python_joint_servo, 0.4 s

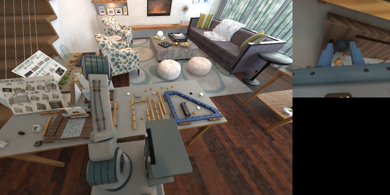R joints 91 46 24 110 20 32 -115, 304 -416 42, 43 19 -88, -40 92 0, 34. Torso joints 510. Base. Head -97 49. Camera -86 72 739, -8 -66 -75, -99 12 0
arm.servo_j([1.589, 0.802, 0.423, 1.912, 0.356, 0.564, -1.999])
arm.gripper.move(0.034)
torso.move(0.510)
base.move(0.000, 0.000, 0.000)
head.move(-1.692, 0.849)

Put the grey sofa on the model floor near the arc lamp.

arm.servo_j([1.603, 0.644, 0.439, 1.918, 0.363, 0.701, -1.937])
head.move(-1.691, 0.849)
